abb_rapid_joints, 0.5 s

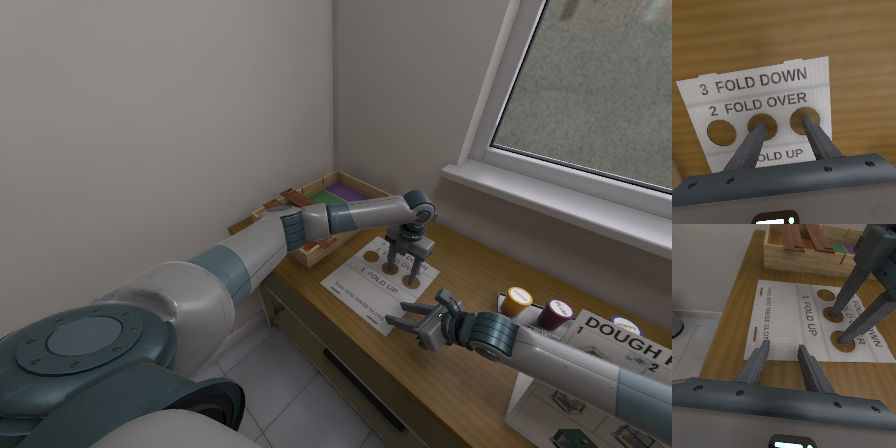R joints 65 24 -98 107 -135 34 24, 539 131 19, 21 73 -66, 96 -28 0, 52. L joints 63 27 -68 80 65 -94 38, 680 183 12, 0 0 -100, -17 -99 0, 67. Torso joints 657. Base. Camera 124 49 653, 64 44 -63, 57 -82 0
T_ROB_R: MoveAbsJ [65.3,23.9,-97.5,107.1,-135.2,33.7,23.6], vmax, fine, tool0;
T_ROB_R: g_MoveTo 52.2;
T_ROB_L: MoveAbsJ [62.9,27.4,-68.1,80.3,64.8,-93.8,37.8], vmax, fine, tool0;
T_ROB_L: g_MoveTo 66.8;
Set_torso [657.2];
Set_base [0.0,0.0,0.0];

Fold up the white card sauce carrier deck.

T_ROB_R: MoveAbsJ [65.1,23.5,-98.1,106.4,-135.0,34.2,23.5], vmax, fine, tool0;
T_ROB_L: MoveAbsJ [62.6,28.2,-67.8,82.0,64.1,-93.0,38.5], vmax, fine, tool0;
T_ROB_L: g_MoveTo 18.9;
Set_torso [656.3];
Set_base [-0.1,0.0,0.0];
